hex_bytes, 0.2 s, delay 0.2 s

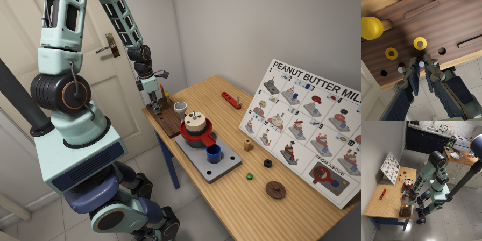R -211 586 756, 0 100 0, 39 0 -92, 11. Base. Camera 640, -11 67 74, 99 16 0

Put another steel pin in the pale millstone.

85597A64E800800800F27800800800
